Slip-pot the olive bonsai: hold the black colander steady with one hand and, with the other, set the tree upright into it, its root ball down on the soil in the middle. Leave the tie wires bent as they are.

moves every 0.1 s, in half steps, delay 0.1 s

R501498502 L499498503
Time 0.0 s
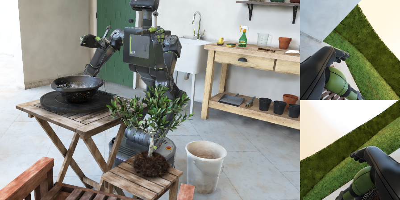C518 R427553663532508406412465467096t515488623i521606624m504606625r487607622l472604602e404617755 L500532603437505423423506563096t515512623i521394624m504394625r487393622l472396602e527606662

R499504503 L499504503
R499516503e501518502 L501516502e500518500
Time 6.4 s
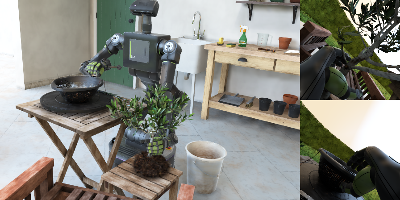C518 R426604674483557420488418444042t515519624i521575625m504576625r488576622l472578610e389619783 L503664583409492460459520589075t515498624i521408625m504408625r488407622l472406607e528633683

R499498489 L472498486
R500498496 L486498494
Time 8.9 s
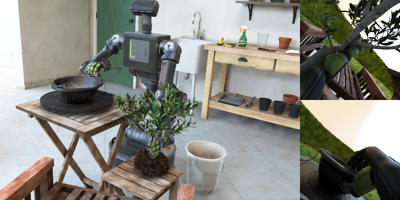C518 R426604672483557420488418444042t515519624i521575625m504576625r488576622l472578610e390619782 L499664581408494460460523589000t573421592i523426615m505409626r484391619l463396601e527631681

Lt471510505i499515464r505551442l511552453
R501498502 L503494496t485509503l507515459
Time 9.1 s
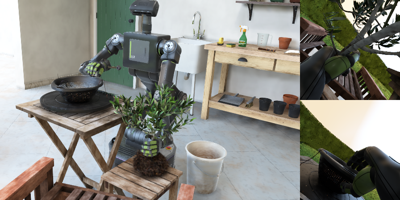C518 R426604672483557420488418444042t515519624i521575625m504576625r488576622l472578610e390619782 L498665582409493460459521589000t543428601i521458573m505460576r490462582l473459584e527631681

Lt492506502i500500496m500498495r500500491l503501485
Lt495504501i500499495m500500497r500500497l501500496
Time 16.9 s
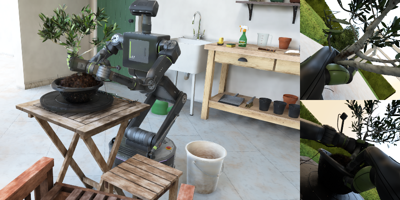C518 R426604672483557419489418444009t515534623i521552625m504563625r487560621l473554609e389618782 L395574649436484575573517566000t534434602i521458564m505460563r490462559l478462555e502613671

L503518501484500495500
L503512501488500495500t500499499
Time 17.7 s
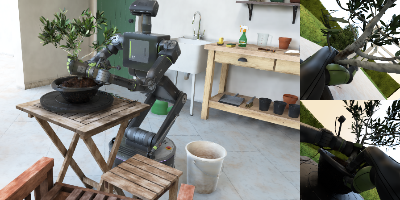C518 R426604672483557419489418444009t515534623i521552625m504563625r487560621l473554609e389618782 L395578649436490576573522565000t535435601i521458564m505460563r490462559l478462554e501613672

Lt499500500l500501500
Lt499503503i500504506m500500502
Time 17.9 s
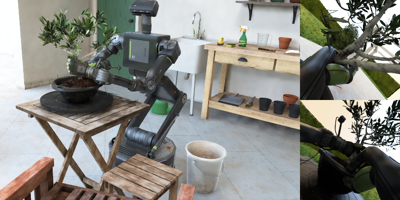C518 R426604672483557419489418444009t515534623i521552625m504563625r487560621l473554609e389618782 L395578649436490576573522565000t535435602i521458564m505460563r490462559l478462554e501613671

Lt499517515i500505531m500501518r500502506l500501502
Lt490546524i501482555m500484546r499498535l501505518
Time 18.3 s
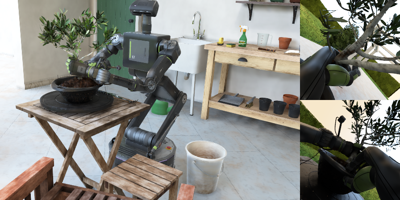C518 R426604672483557419489418444009t515534623i521552625m504563625r487560621l473554609e389618782 L395579649435491576573521565000t531466623i521454610m505455599r490465583l479467567e502613671

Lt488533497m499450515r498436525l493431526
Lt493515496i499484497m500474501l496450503
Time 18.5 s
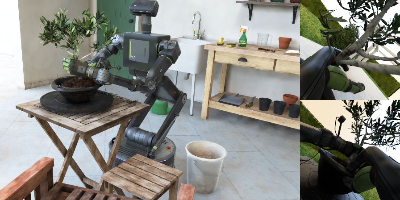C518 R426604672483557419489418444009t515534623i521552625m504563625r487560621l473554609e389618782 L395579649435491576573521565081t520503626i522403626m504410626r487417623l476435609e502613671

Li500496499m500491499r500487498l499478494
Lt499503499l500492496
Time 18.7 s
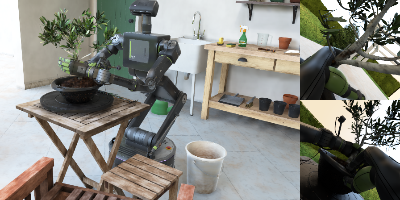C518 R426604672483557419489418444009t515534623i521552625m504563625r487560621l473554609e389618782 L395579649435491576573521565096t516510623i521395624m504396626r487396622l472402605e502613671

Rt502507498m500494498 Lm500498500l499495497
Rt501505499i500497499m500497499r500499500 L509496495
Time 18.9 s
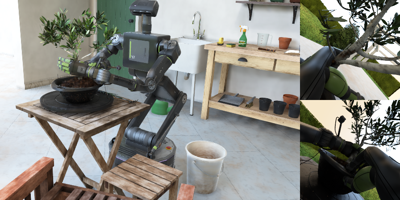C518 R426604672483557419489418444009t515534623i521552625m504563625r487560621l473554609e389618782 L395579649436492576573521565096t515512623i521394624m504394625r487394622l472398603e502613671

Rt500501500i500499500m500499500r500499500 L527494483l500499500
Rt500498500i500502500m500502500r500502500l500502500 L548492467
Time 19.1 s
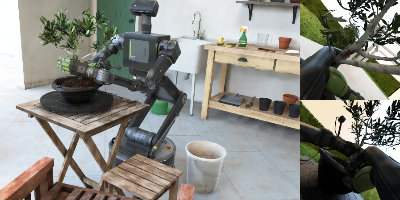C518 R426604672483557419489418444009t515534623i521552625m504563625r487560622l473554609e389618782 L396579648436492576573521565096t515512623i521394624m504394626r487394622l472396602e503613670

Rt500496500i500504500m500504500r500504500l500504500 L566492453
Rt500492500i500513500m500508500r500505499l500511500 L579490448
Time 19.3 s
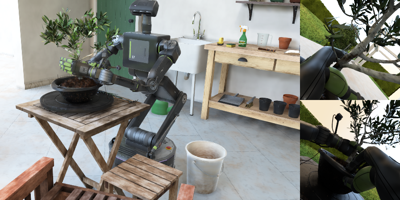C518 R426604672483557420488418444012t515532623i521554625m504564625r487561622l473555609e389618782 L402578644435492576573521565096t515512623i521394624m504394626r487394622l472396602e507613668

Rt500485501i500524500m500514500r501512500l499519501 L588490448499498498500e560502472
Rt500488501i500519500m500510500r501512500l499515501 L590492452500492496500l500499500e573506475
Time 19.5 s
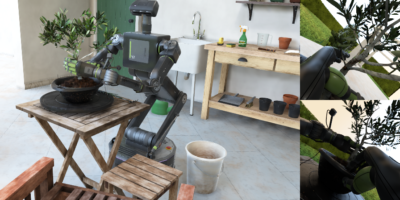C518 R426604672483557420488418444023t515527623i521561625m504570625r487565621l473562609e389618782 L411577638435492576573521565096t515512623i521395624m504393626r487394622l472396602e514614665

Rt500492501i500518500r500511500l501512500 L586492461501482490500i500499500
R498498505i500505500l501507499 L582492472503474485500
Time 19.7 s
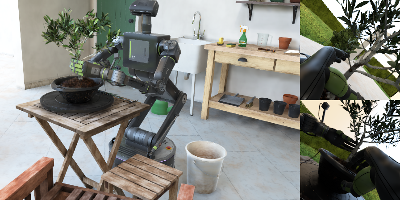C518 R426604672483557420488418444043t515519624i521576625m504577625r488574621l472574610e389618782 L420577633432493573571519568096t515512623i521395624m504393626r487394622l472396602e523615663

R492500523i500501500 L587496476502470483500
R475500538500502500500i500498501 L592498473502468483500
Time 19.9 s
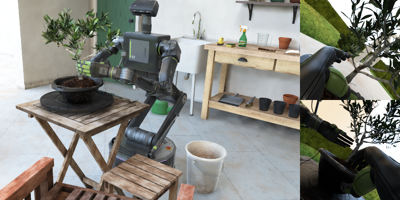C518 R425604673483557420488418444047t515517625i521579625m504578625r487578621l473578609e388618784 L429576630424497565564514575096t515512623i521395625m504393626r487394622l472397603e535616662

R449496545500506500500i500498500 L597496473502468483500
R432486546500508500500 L595494474504470482500
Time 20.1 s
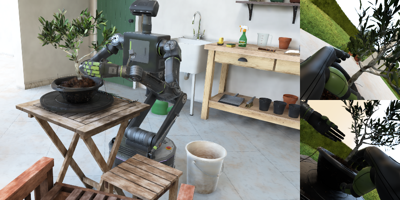C518 R422604678482557420488418444046t515517625i521578626m504578625r487578621l473579609e386615791 L439576626417502555555509583096t515512623i521395625m504393626r487394622l472397603e548615662

R428476543500510500500e468440563 L589496475505472484500
R432470539500510500500 L579496478503474485500
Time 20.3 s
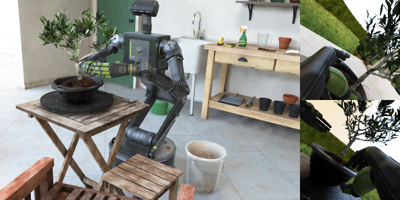C518 R414603682480557421486418444046t515517625i521577625m504578625r487578621l473579609e383609798 L449576623411507546546505589096t515512623i521396625m504393626r487394622l472397603e559612662

R442470536500510500500 L567496482502478487500
R459478529500508500500 L551498486501484490500e554476507
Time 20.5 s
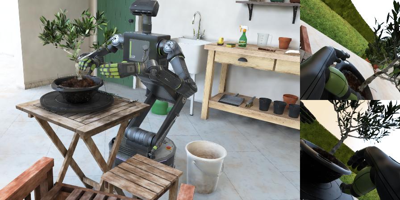C518 R407600686477557421484418445046t515517625i521577625m504578625r487578621l473579609e381603804 L457576620408511537537502593096t515512623i521396625m504393626r487394622l472397603e567609663

R479488516 L526498493e529486503
hold
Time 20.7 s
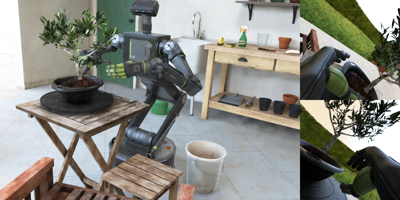C518 R403598689475557422483418445046t515517625i521577625m504578625r487578621l473579609e380601805 L461576619407514533533500594096t515512623i521396625m504393626r487394622l472397603e569608664

L497498499500500500500
hold
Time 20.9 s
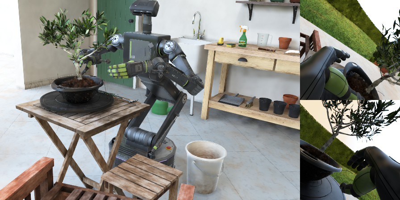C518 R403598689475557422482418445046t515517625i521577625m504578625r487578621l473579609e380600806 L462576619406514532533500594096t515512623i521396625m504393626r487394622l472397603e570607663

hold
hold
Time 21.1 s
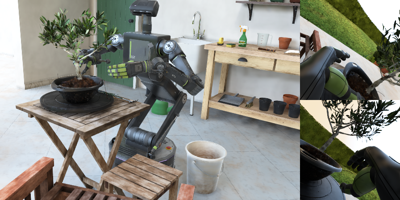C518 R403598689475557422482418445046t515517625i521577625m504578625r487578621l473579609e380600806 L462576618406514532533500595096t515512623i521396625m504393626r487394622l472397603e570607663

hold
R500498500 L501500502
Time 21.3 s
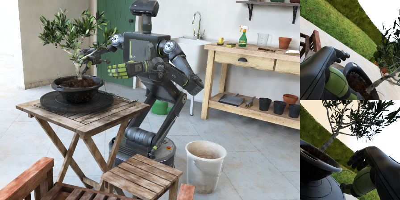C518 R403598689475557422482418445046t515517625i521577625m504578625r487578621l473579609e380600806 L462576618406514532533500595096t515512623i521396625m504393626r487394622l472397603e570607663

hold
hold
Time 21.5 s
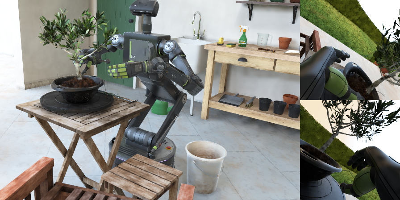C518 R403598689475557422482418445046t515517625i521577625m504578625r487578621l473579609e380600806 L462576618406514532533500595096t515512623i521396625m504393626r487394622l472397603e570607664

hold
hold
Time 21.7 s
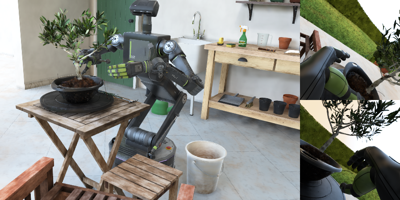C518 R403598689475557422482418445046t515517625i521577625m504578625r487578621l473579609e380600806 L462576619406514532533500595096t515512623i521396625m504393626r487394622l472397603e570607664

hold
hold
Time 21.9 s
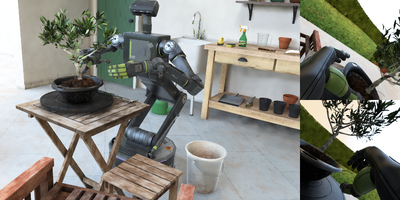C518 R403598689475557422482418445046t515517625i521577625m504578625r487578621l473579609e380600806 L462576618406514532533500595096t515512623i521396625m504393626r487394622l472397603e570607664

hold
hold
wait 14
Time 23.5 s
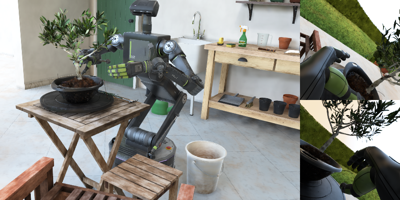C518 R403598689475557422482418445046t515517625i521577625m504578625r487578621l473579609e380600806 L462576619406514532533500595096t515512623i521396625m504393626r487394622l472397603e570607664

hold
hold
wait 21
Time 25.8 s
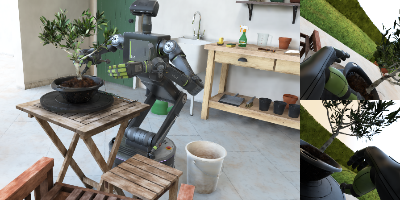C518 R403598689475557422482418445046t515517625i521577625m504578625r487578621l473579609e380600806 L462576619406514532533500595096t515512623i521396625m504393626r487394622l472397603e570607664

hold
hold
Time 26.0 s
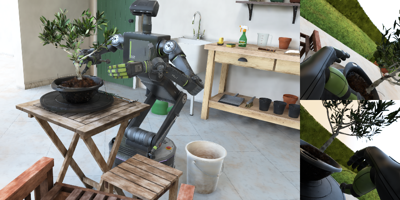C518 R403598689475557422482418445046t515517625i521577625m504578625r487578621l473579609e380600806 L462576619406514532533500595096t515512623i521396625m504393626r487394622l472397603e570607664

hold
hold
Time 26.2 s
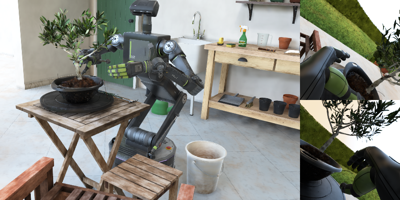C518 R403598689475557422482418445046t515517625i521577625m504578625r487578621l473579609e380600806 L462576619406514532533500595096t515512623i521396625m504393626r487394622l472397603e570607664

hold
hold
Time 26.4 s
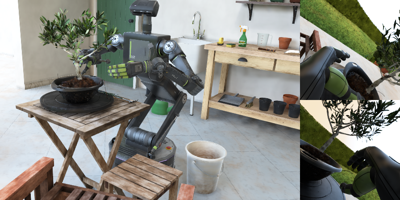C518 R403598689475557422482418445046t515517625i521577625m504578625r487578621l473579609e380600806 L462576619406514532533500595096t515512623i521396625m504393626r487394622l472397603e570607664

hold
hold
hold
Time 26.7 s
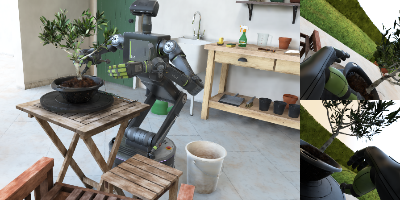C518 R403598689475557422482418445046t515517625i521577625m504578625r487578621l473579609e380600806 L462576619406514532533500595096t515512623i521396625m504393626r487394622l472397603e570607664

hold
hold
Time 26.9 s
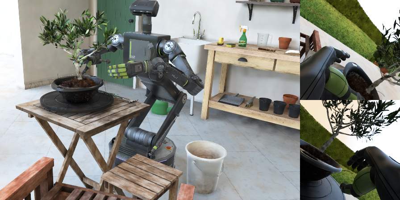C518 R403598689475557422482418445046t515517625i521577625m504578625r487578621l473579609e380600806 L462576619406514532533500595096t515512623i521396625m504393626r487394622l472397603e570607664

hold
hold
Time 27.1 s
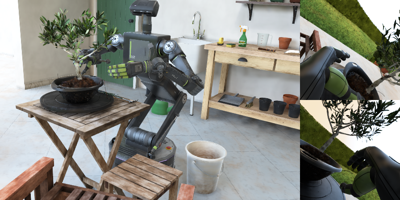C518 R403598689475557422482418445046t515517625i521577625m504578625r487578621l473579609e380600806 L462576619406514532533500595096t515512623i521396625m504393626r487394622l472397603e570607664

hold
hold
hold
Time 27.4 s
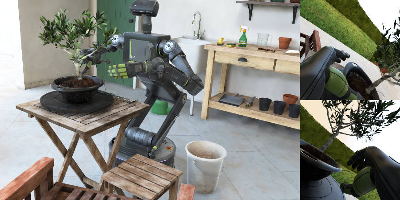C518 R403598689475557422482418445046t515517625i521577625m504578625r487578621l473579609e380600806 L462576619406514532533500595096t515512623i521396625m504393626r487394622l472397603e570607664

hold
hold
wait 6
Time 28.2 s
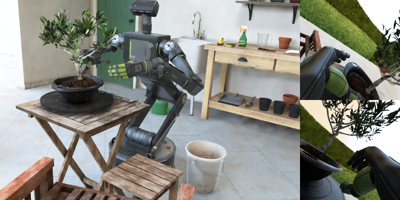C518 R403598689475557422482418445046t515517625i521577625m504578625r487578621l473579609e380600806 L462576619406514532533500595096t515512623i521396625m504393626r487394622l472397603e570607664

hold
hold
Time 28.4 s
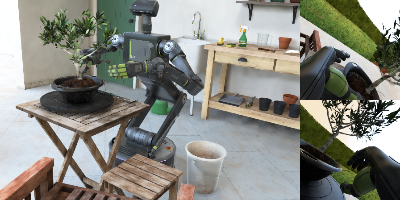C518 R403598689475557422482418445046t515517625i521577625m504578625r487578621l473579609e380600806 L462576619406514532533500595096t515512623i521396625m504393626r487394622l472397603e570607664

hold
hold
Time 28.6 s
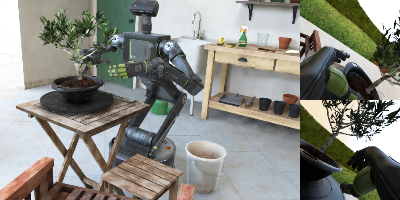C518 R403598689475557422482418445046t515517625i521577625m504578625r487578621l473579609e380600806 L462576619406514532533500595096t515512623i521396625m504393626r487394622l472397603e570607664

hold
hold
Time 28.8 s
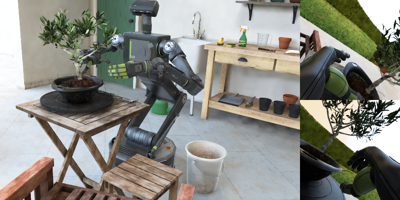C518 R403598689475557422482418445046t515517625i521577625m504578625r487578621l473579609e380600806 L462576619406514532533500595096t515512623i521396625m504393626r487394622l472397603e570607664

done
